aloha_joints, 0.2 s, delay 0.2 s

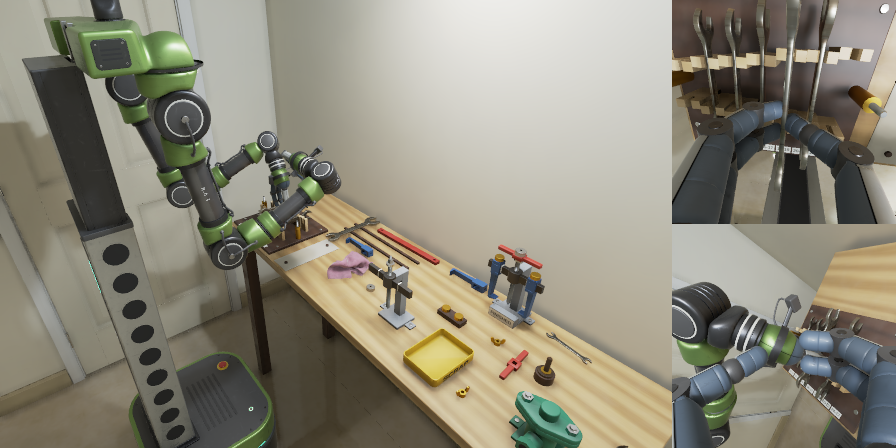R joints 7 2 116 100 -97 84, 486 -40 1140, 31 84 -45, 48 -54 -68, 25, tips 0 -22 130, 12 21 131, -12 21 131. L joints -16 6 111 35 -104 117, 469 63 964, 1 9 -100, -2 -100 -9, 0, tips 0 8 144, 12 -7 146, -12 -7 146. Torso joints 694. Base. Camera -190 -1183 1679, 51 70 -50, 80 -60 -2
[-0.272, 0.113, 1.942, 0.605, -1.822, 2.049, 0.00, 0.000, 0.008, 0.144, 0.012, -0.007, 0.146, -0.012, -0.007, 0.146, 0.120, 0.035, 2.033, 1.750, -1.691, 1.468, 0.20, 0.000, -0.022, 0.130, 0.012, 0.021, 0.131, -0.012, 0.021, 0.131, 0.694, 0.000, 0.000, 0.000]

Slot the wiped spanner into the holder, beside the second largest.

[-0.276, 0.099, 1.892, 0.583, -1.776, 2.025, 0.00, 0.000, -0.020, 0.126, 0.012, 0.017, 0.132, -0.012, 0.018, 0.132, 0.121, 0.035, 2.032, 1.751, -1.691, 1.467, 0.20, 0.000, -0.022, 0.130, 0.012, 0.021, 0.131, -0.012, 0.021, 0.131, 0.694, 0.000, 0.000, 0.000]
